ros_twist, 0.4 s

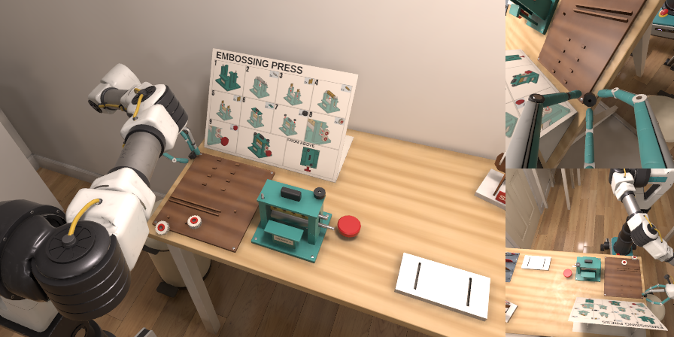R 603 11 10, -2 -58 -81, 4 81 -59, 38, tips 0 -25 199, 22 12 199, -23 12 199. Base. Camera -131 -558 936, 59 30 -75, 35 -93 -9

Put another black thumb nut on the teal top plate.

twist: {linear: {x: 0.001, y: 0.001, z: 0.000}, angular: {x: 0.00, y: 0.00, z: 0.00}}
gripper: {position: 0.007}
thumb: {thumb_x: 0.000, thumb_y: 0.036, thumb_z: -0.010}
index: {index_x: -0.042, index_y: -0.026, index_z: -0.013}
middle: {middle_x: 0.045, middle_y: -0.026, middle_z: -0.013}
cmd_vel: {linear: {x: 0.000, y: 0.000}, angular: {z: 0.000}}
